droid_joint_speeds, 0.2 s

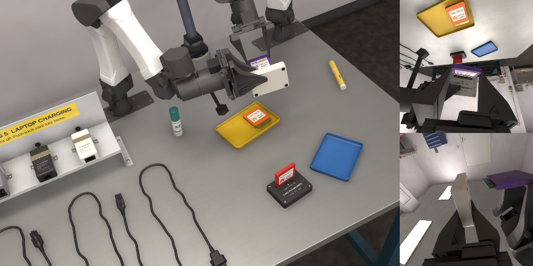R joints 22 3 138 -65 43 13, 403 -23 218, 34 93 16, -94 34 4, 18. L joints 57 6 84 61 119 25, 315 27 201, 62 -8 -78, 35 92 18, 56. Camera 1063 -492 918, -62 27 -73, 50 86 -11

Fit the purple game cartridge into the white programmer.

[0.00, 0.00, 0.00, 0.00, 0.00, 0.00, 0.89, -0.06, 0.01, -0.03, -0.05, -0.05, -0.08, 0.39]
